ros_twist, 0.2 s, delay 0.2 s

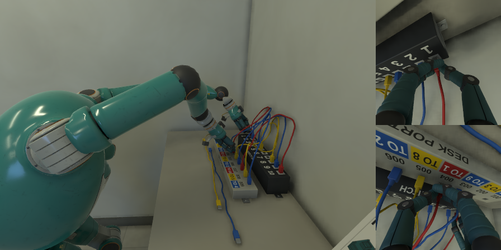R 668 21 67, 64 -8 -77, -12 97 -20, 0, tips 0 -9 144, 12 -3 142, -12 14 146. L 819 120 102, 56 -27 -78, 65 73 21, 0, tips 0 9 144, 12 3 142, -12 -14 147. Base. Camera 226 -723 479, 29 90 -33, 95 -31 -1

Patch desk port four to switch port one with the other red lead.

right_twist: {linear: {x: -0.001, y: -0.001, z: -0.008}, angular: {x: 0.00, y: 0.00, z: 0.00}}
right_gripper: {position: 0.000}
right_thumb: {thumb_x: 0.000, thumb_y: 0.016, thumb_z: -0.015}
right_index: {index_x: 0.000, index_y: -0.013, index_z: -0.011}
right_middle: {middle_x: 0.000, middle_y: -0.015, middle_z: -0.010}
left_twist: {linear: {x: -0.001, y: 0.001, z: -0.011}, angular: {x: 0.00, y: 0.00, z: 0.00}}
left_gripper: {position: 0.000}
left_thumb: {thumb_x: 0.000, thumb_y: -0.011, thumb_z: -0.011}
left_index: {index_x: 0.000, index_y: 0.009, index_z: -0.006}
left_middle: {middle_x: 0.000, middle_y: 0.015, middle_z: -0.010}
cmd_vel: {linear: {x: 0.000, y: 0.000}, angular: {z: 0.00}}
